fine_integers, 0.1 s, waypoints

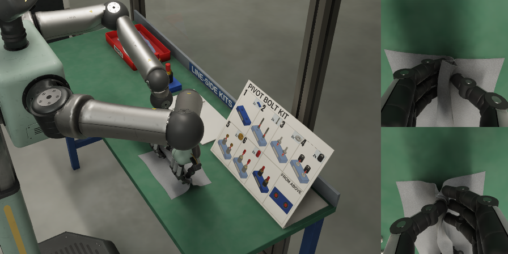R 437 -280 49, -1 1 -100, -100 6 1, 0, tips 0 -7 143, 23 6 144, 0 11 146, -23 4 144. L 446 -99 18, -1 1 -100, 100 -5 -1, 10, tips 0 19 144, 23 -5 146, 0 -8 146, -23 -7 146. Base. Camera -146 -1272 1224, 40 66 -64, 86 -52 0
43717,-27983,4851,21480,-22882,-259,17,0,-684,14258,2303,556,14414,0,1103,14629,-2303,435,14404,44617,-9889,1790,-22638,-21609,17,975,0,1906,14383,2303,-484,14586,0,-839,14603,-2303,-738,14592,0,0,0

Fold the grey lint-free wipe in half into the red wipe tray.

43742,-27991,4841,21480,-22882,-267,0,0,33,13893,2303,523,14341,0,354,14378,-2303,368,14373,44476,-9916,2411,-22599,-21629,-5,3100,0,2615,14520,2303,-2373,14673,0,-2386,14690,-2303,-2408,14680,-5,-32,-1
